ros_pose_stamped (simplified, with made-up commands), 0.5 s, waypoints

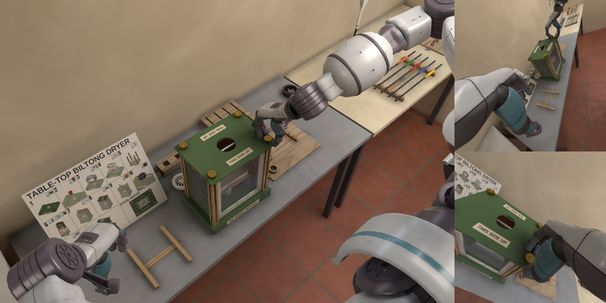R 595 -111 298, -1 -1 -100, 100 -1 -1, 37, tips 21 29 153, 34 86 154, 9 86 154. L 458 520 439, 0 0 -100, -70 71 0, 77, tips 21 -9 154, 30 -106 155, 6 -107 154. Base. Camera 11 572 1241, 50 -43 -75, -65 -76 0
right_pose: {position: {x: 0.5952, y: -0.1111, z: 0.2984}, orientation: {x: -0.710, y: -0.704, z: 0.005, w: 0.001}}
right_gripper: {position: 0.0366}
right_thumb: {thumb_x: 0.0206, thumb_y: 0.0291, thumb_z: 0.1527}
right_index: {index_x: 0.0336, index_y: 0.0861, index_z: 0.1542}
right_middle: {middle_x: 0.0085, middle_y: 0.0863, middle_z: 0.1542}
left_pose: {position: {x: 0.4576, y: 0.5204, z: 0.4390}, orientation: {x: -0.380, y: 0.925, z: 0.000, w: 0.000}}
left_gripper: {position: 0.0766}
left_thumb: {thumb_x: 0.0212, thumb_y: -0.0094, thumb_z: 0.1535}
left_index: {index_x: 0.0298, index_y: -0.1061, index_z: 0.1546}
left_middle: {middle_x: 0.0062, middle_y: -0.1067, middle_z: 0.1544}
base: {forward: 0.0000, left: 0.0000, turn_left: 0.000}

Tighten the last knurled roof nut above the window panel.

right_pose: {position: {x: 0.5950, y: -0.1112, z: 0.2984}, orientation: {x: -0.710, y: -0.704, z: 0.005, w: 0.001}}
right_gripper: {position: 0.0270}
right_thumb: {thumb_x: 0.0216, thumb_y: 0.0331, thumb_z: 0.1527}
right_index: {index_x: 0.0336, index_y: 0.0803, index_z: 0.1542}
right_middle: {middle_x: 0.0093, middle_y: 0.0789, middle_z: 0.1542}
left_pose: {position: {x: 0.4574, y: 0.5201, z: 0.4390}, orientation: {x: -0.380, y: 0.925, z: 0.000, w: 0.000}}
left_thumb: {thumb_x: 0.0212, thumb_y: -0.0089, thumb_z: 0.1535}
left_index: {index_x: 0.0298, index_y: -0.1060, index_z: 0.1546}
left_middle: {middle_x: 0.0062, middle_y: -0.1071, middle_z: 0.1545}
